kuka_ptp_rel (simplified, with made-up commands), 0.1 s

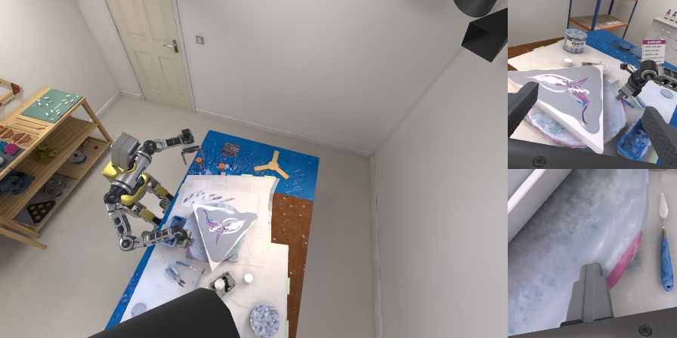R joints 67 45 -63 85 -119 86 30, 563 -286 872, 28 -5 -96, 7 -99 8, 0. L joints 61 51 -14 118 -88 72 5, 449 159 1219, 58 -76 -29, -79 -61 1, 110. Torso joints 367. Base. Camera 986 -613 2489, -9 55 -83, 96 27 7

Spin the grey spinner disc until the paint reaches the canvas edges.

R: PTP_REL {A1 0.48, A2 -2.23, A3 0.16, A4 -6.81, A5 -2.07, A6 -5.82, A7 -3.49}
R: GRIP(0.1)
L: PTP_REL {A1 0.09, A2 -0.09, A3 -0.14, A4 -0.09, A5 -0.09, A6 0.02, A7 0.00}
